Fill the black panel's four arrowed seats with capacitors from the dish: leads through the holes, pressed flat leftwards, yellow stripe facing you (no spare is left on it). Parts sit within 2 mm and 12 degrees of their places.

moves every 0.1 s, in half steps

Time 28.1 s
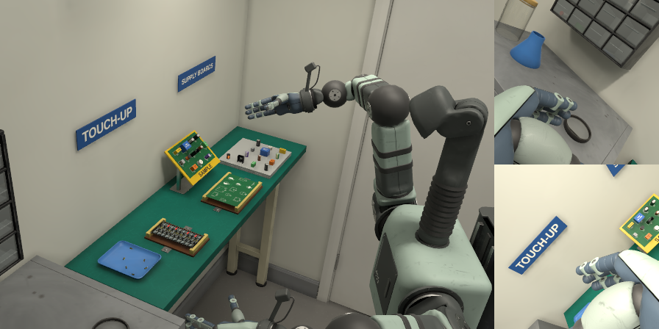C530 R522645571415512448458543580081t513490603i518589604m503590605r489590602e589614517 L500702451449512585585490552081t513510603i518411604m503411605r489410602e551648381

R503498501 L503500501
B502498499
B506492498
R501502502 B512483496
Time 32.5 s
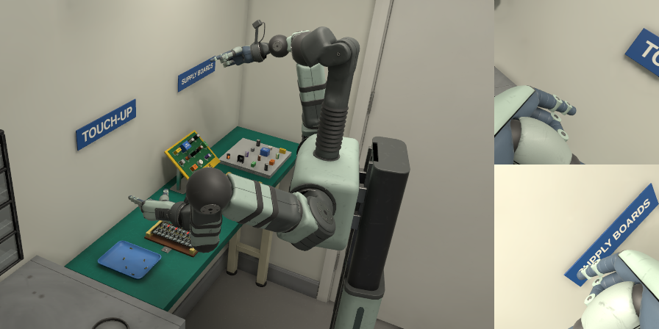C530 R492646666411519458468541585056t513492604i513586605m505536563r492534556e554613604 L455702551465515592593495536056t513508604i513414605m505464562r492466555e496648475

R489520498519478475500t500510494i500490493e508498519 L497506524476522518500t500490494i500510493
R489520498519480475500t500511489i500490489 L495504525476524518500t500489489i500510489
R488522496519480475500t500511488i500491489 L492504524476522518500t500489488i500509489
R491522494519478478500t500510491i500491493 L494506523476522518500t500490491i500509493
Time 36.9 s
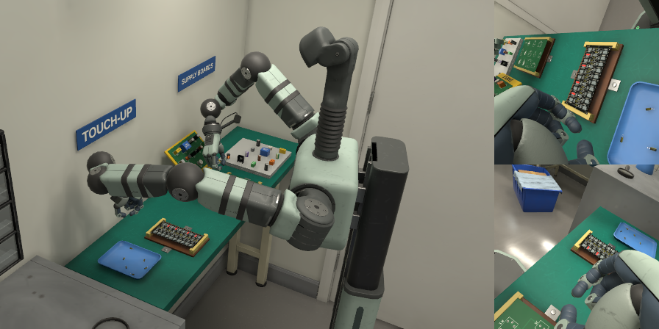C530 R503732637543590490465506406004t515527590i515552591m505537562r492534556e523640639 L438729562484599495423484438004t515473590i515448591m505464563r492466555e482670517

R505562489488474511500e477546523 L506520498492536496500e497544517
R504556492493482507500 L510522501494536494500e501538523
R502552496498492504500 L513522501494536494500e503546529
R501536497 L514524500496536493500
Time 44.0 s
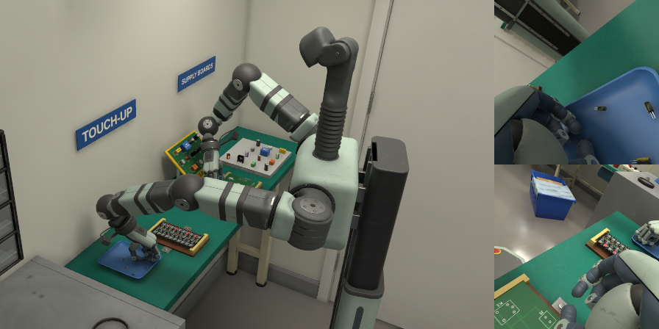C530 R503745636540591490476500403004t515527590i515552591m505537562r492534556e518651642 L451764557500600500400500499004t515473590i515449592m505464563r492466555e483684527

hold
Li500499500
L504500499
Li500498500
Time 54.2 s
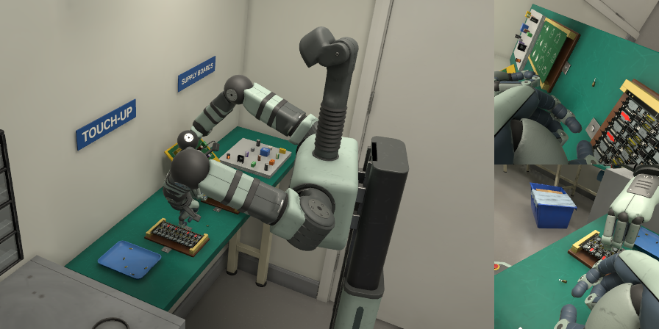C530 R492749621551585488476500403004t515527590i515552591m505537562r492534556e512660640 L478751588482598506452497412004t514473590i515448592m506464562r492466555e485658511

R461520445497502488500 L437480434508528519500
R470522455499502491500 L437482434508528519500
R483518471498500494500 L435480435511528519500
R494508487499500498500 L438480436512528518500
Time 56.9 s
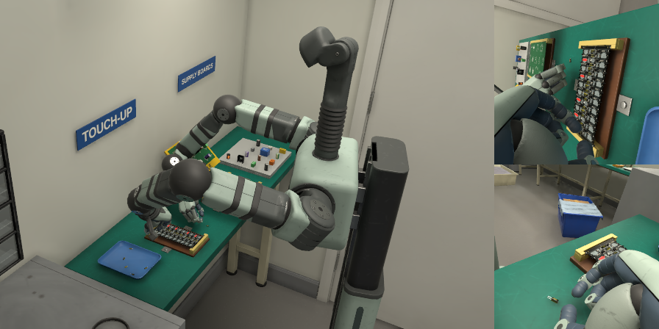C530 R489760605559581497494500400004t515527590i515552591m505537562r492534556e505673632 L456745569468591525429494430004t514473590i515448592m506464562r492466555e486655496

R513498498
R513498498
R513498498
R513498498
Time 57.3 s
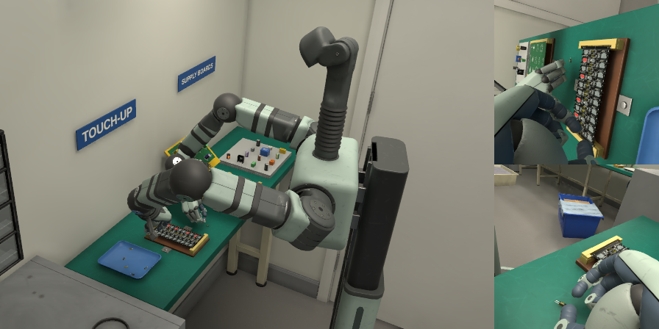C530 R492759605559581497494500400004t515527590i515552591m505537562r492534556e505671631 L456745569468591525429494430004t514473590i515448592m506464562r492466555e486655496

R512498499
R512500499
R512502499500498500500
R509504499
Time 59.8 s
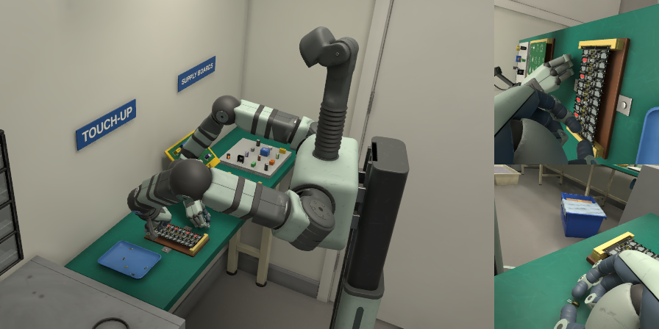C530 R495763604559581497495500400004t515527590i515552591m505537562r492534556e504673629 L456745569468591525429494430004t514473590i515448592m506464562r492466555e486655496

R503498505
hold
R504500502
R504500502
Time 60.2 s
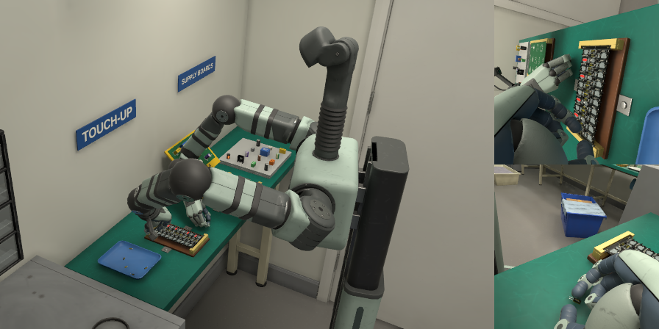C530 R495763605559581497495500400004t515527590i515552591m505537562r492534556e504673629 L456745569468591525429494430004t514473590i515448592m506464562r492466555e486655496

R502498503
hold
hold
R501500497
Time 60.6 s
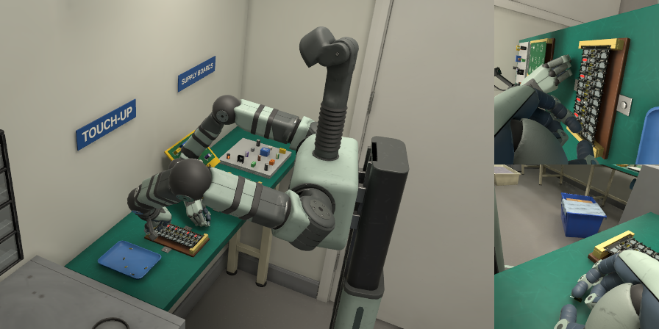C530 R495763606559581497495500400004t515527590i515552591m505537562r492534556e504673630 L456745569468591525429494430004t514473590i515448592m506464562r492466555e486655496

R498500494
R498500494
R497500495
R497500495
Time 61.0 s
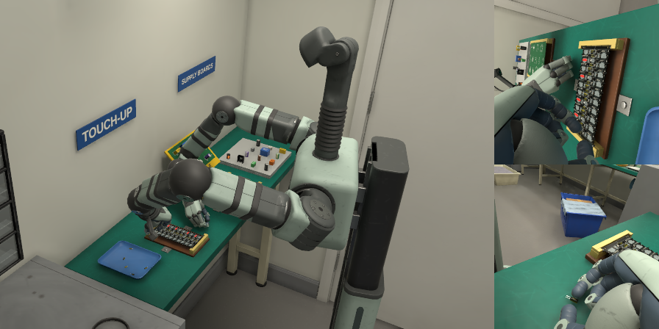C530 R494764605559581497495500400004t515527590i515552591m505537562r492534556e504674630 L456745569468591525429494430004t514473590i515448592m506464562r492466555e486655496

R499500496
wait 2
R502498499
hold
R502496499
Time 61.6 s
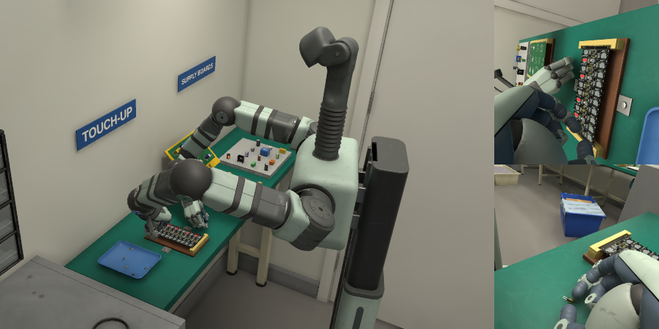C530 R494764604559581497495500400004t515527590i515552591m505537562r492534556e504674630 L456745569468591525429494430004t514473590i515448592m506464562r492466555e486655496

R502490499
R500482500
R481470511
R462462518
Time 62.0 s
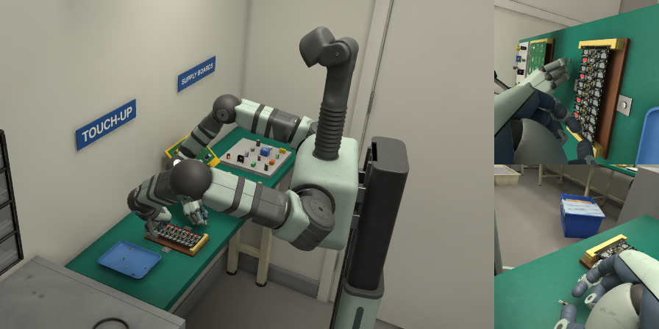C530 R493761604559581497495500400004t515527590i515552591m505537562r492534556e505672631 L456745569468591525429494430004t514473590i515448592m506464562r492466555e486655496

R471474514
R492490506
hold
hold
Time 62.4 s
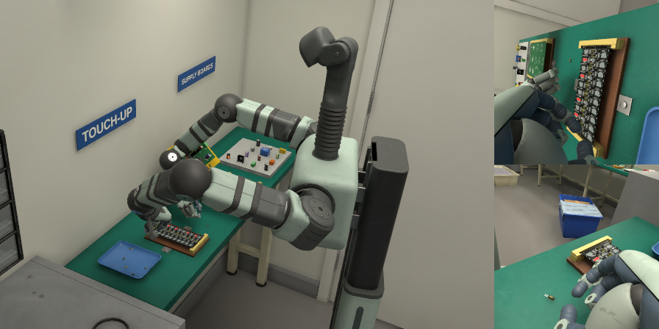C530 R488757607559581497495500400004t515527590i515552591m505537562r492534556e506673634 L456745569468591525429494430004t514473590i515448592m506464562r492466555e486655496

R512502497
R520506494
R523508492
R523508492
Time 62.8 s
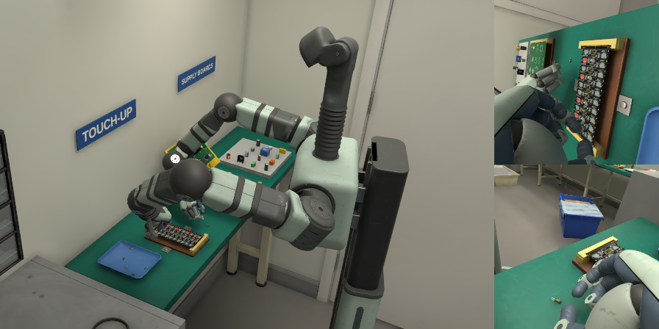C530 R491758606559581497495500400004t515527590i515552591m505537562r492534556e505672632 L456745569468591525429494430004t514473590i515448592m506464562r492466555e486655496

R522508493501502502500
R522508493
R515508497
R507510500
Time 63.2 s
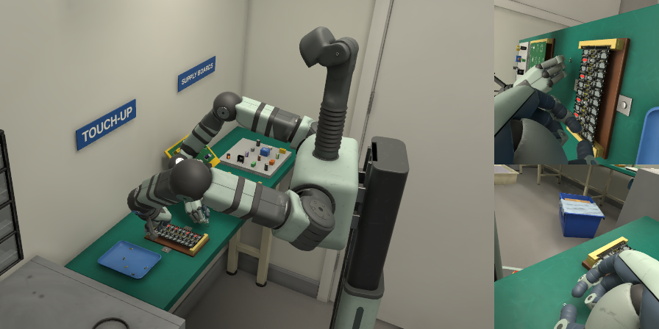C530 R494760605559581497494500400004t515527590i515552591m505537562r492534556e505670629 L456745569468591525429494430004t514473590i515448592m506464562r492466555e486655496

R502510499
R502506499
hold
hold
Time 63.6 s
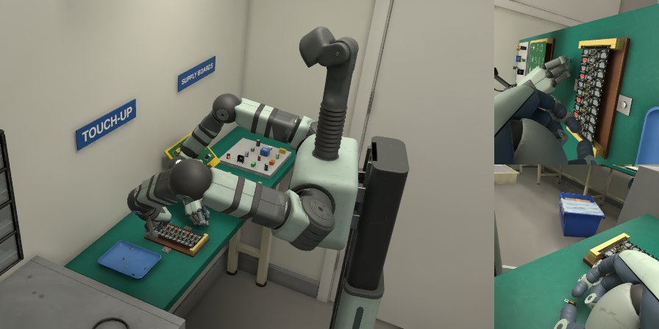C530 R494762605559581497494500400004t515527590i515552591m505537562r492534556e504671629 L456745569468591525429494430004t514473590i515448592m506464562r492466555e486655496

R506498501
R507496503500498500500
hold
R504498502
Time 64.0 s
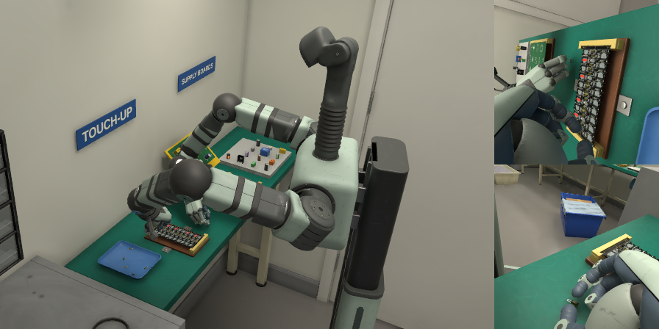C530 R495761605559581497495500400004t515527590i515552591m505537562r492534556e504671629 L456745569468591525429494430004t514473590i515448592m506464562r492466555e486655496

hold
R502500503
R502500503
R502498503
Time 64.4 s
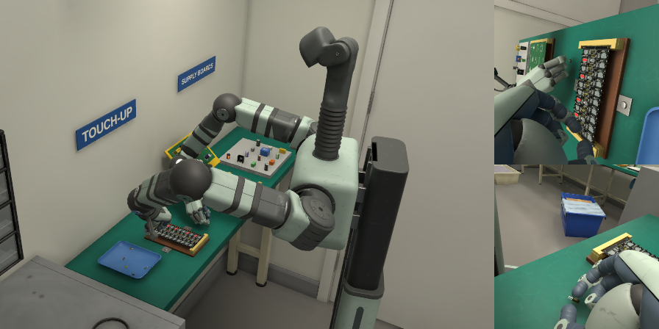C530 R495761606559581497495500400004t515527590i515552591m505537562r492534556e504671630 L456745569468591525429494430004t514473590i515448592m506464562r492466555e486655496

R504498502
R504498502
hold
hold
R501500497
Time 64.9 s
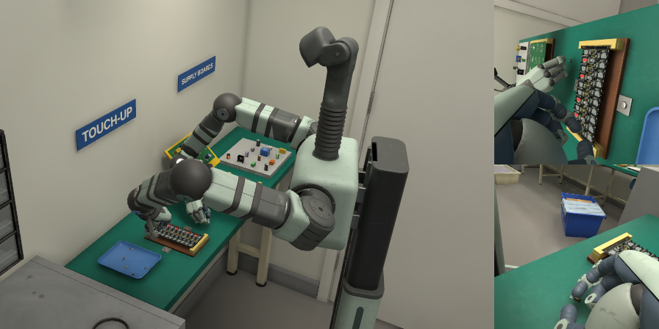C530 R495761607559581497495500400004t515527590i515552591m505537562r492534556e505671630 L456745569468591525429494430004t514473590i515448592m506464562r492466555e486655496

R498500497
R497500495
R498500494
R498500494
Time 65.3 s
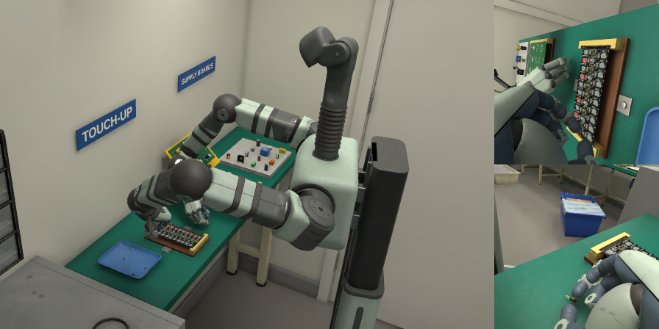C530 R494762606559581497495500400004t515527590i515552591m505537562r492534556e504672630 L456745569468591525429494430004t514473590i515448592m506464562r492466555e486655496

hold
R501498497
hold
hold
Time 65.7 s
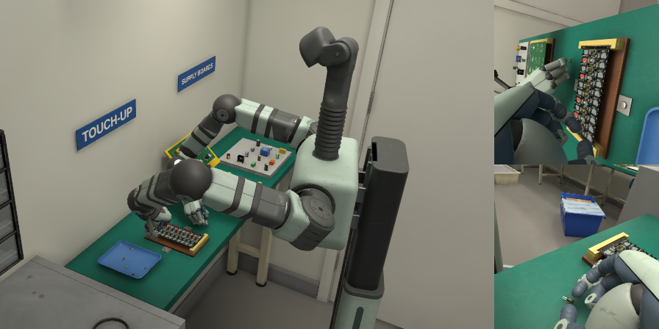C530 R493762605559581497495500400004t515527590i515552591m505537562r492534556e504672630 L456745569468591525429494430004t514473590i515448592m506464562r492466555e486655496

hold
R504498499
R507498500
R509498499
R509498499
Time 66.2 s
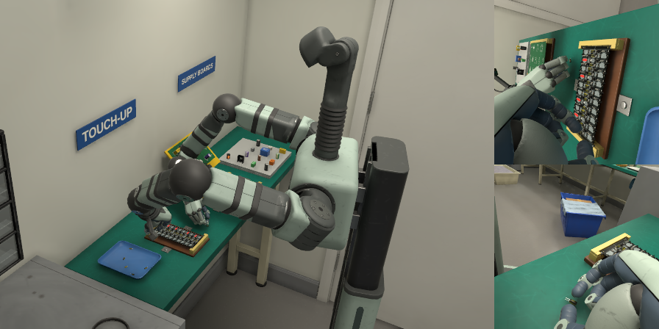C530 R494762605559581497495500400004t515527590i515552591m505537562r492534556e504672630 L456745569468591525429494430004t514473590i515448592m506464562r492466555e486655496

R506498501
R504498502
R502498503
R502498503
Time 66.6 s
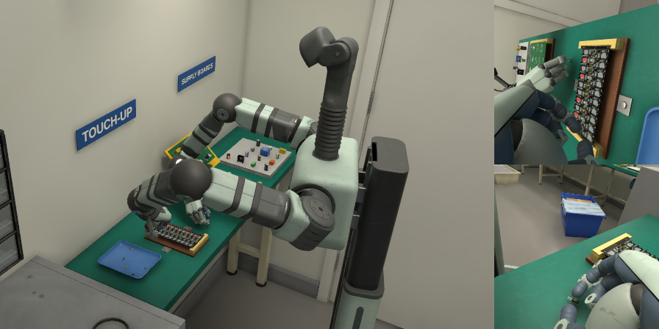C530 R495761606559581497495500400004t515527590i515552591m505537562r492534556e504671630 L456745569468591525429494430004t514473590i515448592m506464562r492466555e486655496

hold
R504500502
R502498503
R502498503
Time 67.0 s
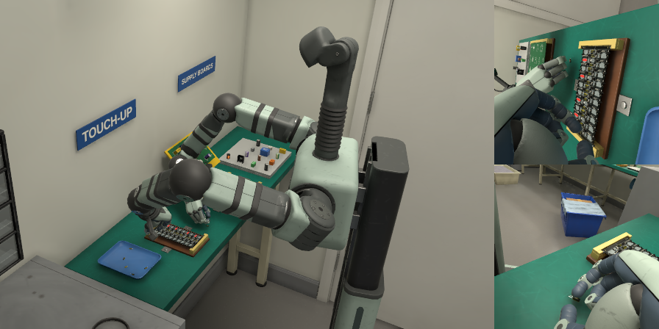C530 R495761607559581497495500400004t515527590i515552591m505537562r492534556e505671630 L456745569468591525429494430004t514473590i515448592m506464562r492466555e486655496

hold
hold
R501500497
R499500496
R498500494
